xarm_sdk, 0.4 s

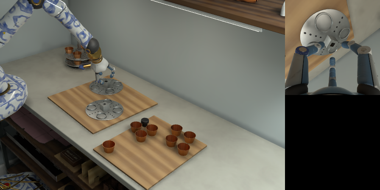R 582 -170 76, 44 18 -88, 82 33 48, 54, tips 0 -33 148, 31 18 147, -31 18 146. Base. Camera -447 -1431 917, 63 60 -50, 70 -71 4
arm.set_servo_cartesian([581.6, -169.8, 76.0, 151.6, 0.0, 112.1])
arm.set_gripper_position(320)
arm.move_thumb(0.0, -32.8, 148.3)
arm.move_index(31.0, 18.1, 146.5)
arm.move_middle(-31.0, 17.7, 146.4)
base.move(0.0, 0.0, 0.0)

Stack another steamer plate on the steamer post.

arm.set_servo_cartesian([581.7, -169.8, 76.0, 151.6, 0.0, 112.1])
arm.set_gripper_position(276)
arm.move_thumb(0.0, -21.1, 147.4)
arm.move_index(30.6, 18.0, 146.5)
arm.move_middle(-30.7, 17.4, 146.4)
base.move(0.0, 0.2, 0.0)
